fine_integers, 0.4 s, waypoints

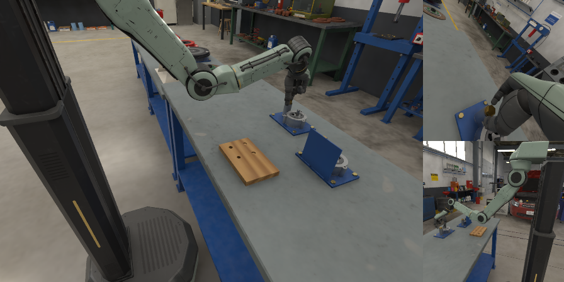R 751 8 97, 1 -1 -100, 82 57 0, 18, tips 20 30 149, 20 82 150, 8 52 89, -14 49 79. Base. Camera 112 -688 518, 30 75 -60, 93 -36 1
75139,756,9674,14581,27688,-93,1823,1951,3002,14864,2010,8236,15032,836,5235,8918,-1357,4851,7933,0,0,0

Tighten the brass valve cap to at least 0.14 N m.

75171,778,9675,6437,30740,-34,1825,1879,3033,14864,1966,8259,15026,828,5271,8851,-1356,4867,7891,10,0,-3
